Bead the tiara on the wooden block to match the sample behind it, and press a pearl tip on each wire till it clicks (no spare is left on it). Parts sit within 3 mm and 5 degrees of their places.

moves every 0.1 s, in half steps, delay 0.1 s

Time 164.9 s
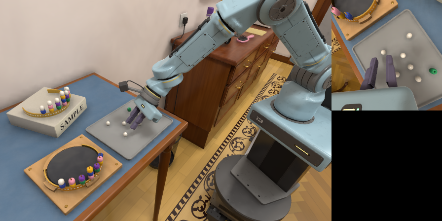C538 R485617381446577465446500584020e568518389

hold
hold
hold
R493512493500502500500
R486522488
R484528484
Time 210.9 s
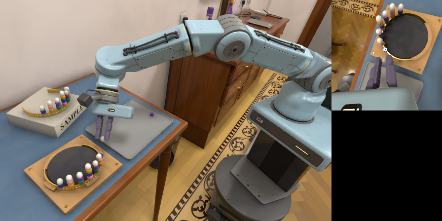C538 R469607351493577436401500511012e551548395

R495510486
R499508498
hold
hold
hold
hold
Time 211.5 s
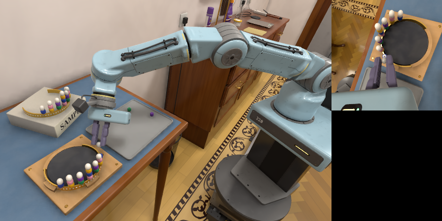C538 R468608349493576436401500511012e550550394

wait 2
R501508492
R504514485
R504518485
R503514493
R500514497
R500514500
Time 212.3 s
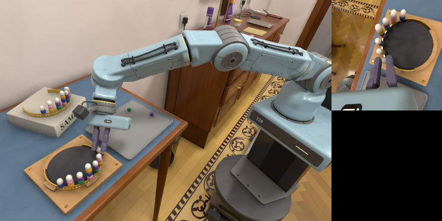C538 R469612347493576436401500511012e550552393

R500518500
R498526501
R498530501503502500500
R500532500
R500528500
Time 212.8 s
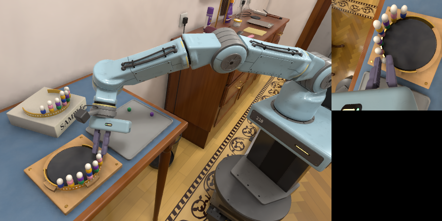C538 R469614347492576436401499512012e550553393

hold
hold
hold
R500514500
R500508500
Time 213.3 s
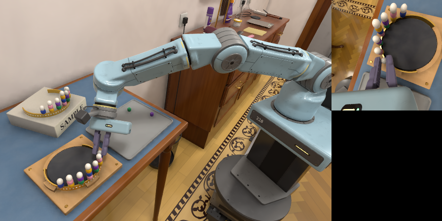C538 R469615347492576436401499512012e550553392

R500504500
R500502500502500499510
R500502500500500500508
hold
hold
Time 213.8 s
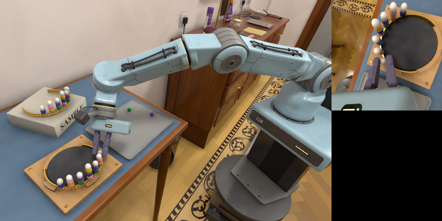C538 R469615347492577436401500512020e550553392

hold
R496500501
R496496501
R497486502
R504470502
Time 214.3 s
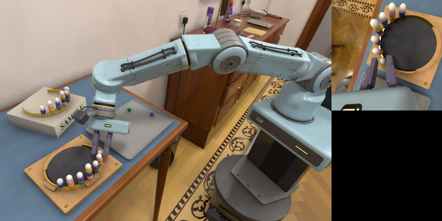C538 R468613347492577436401500512020e550553393

R521452509
R544438517500500500540
R560434526500500500540e545382507
R570436529502500499540
R575436532502500499540
